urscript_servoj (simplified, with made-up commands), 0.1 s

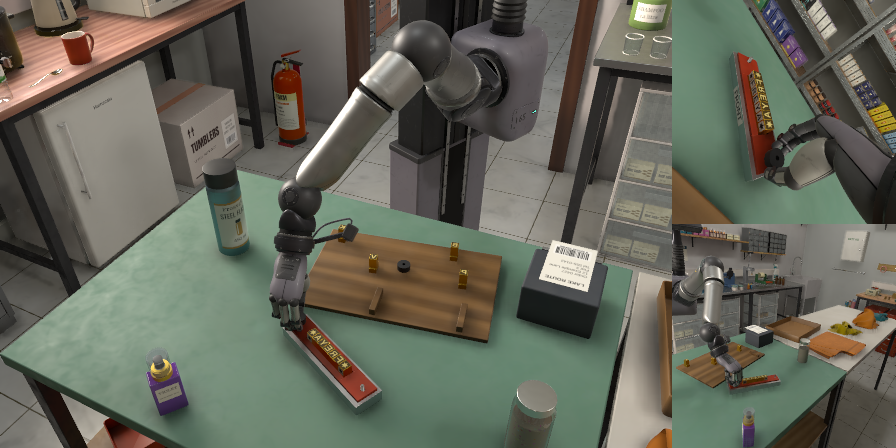R joints 149 42 -78 95 93 -34 -101, 191 -655 40, 0 0 -100, 59 -81 0, 19, tips 9 18 104, 20 50 105, 6 48 106, -9 34 55. Torso joints 682. Base. Camera 800 -1006 749, -65 47 -59, 62 79 -5
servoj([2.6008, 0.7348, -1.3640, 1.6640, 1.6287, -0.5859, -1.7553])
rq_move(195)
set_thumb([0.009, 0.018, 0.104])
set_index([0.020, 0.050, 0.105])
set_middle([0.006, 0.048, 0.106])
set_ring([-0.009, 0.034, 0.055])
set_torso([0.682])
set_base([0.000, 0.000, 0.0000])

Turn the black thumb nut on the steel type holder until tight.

servoj([2.5365, 0.6452, -1.2661, 1.7437, 1.7470, -0.2850, -1.4530])
rq_move(249)
set_thumb([0.014, 0.028, 0.104])
set_index([0.020, 0.046, 0.104])
set_middle([0.005, 0.043, 0.103])
set_ring([-0.009, 0.034, 0.052])
set_base([0.000, 0.000, -0.0001])
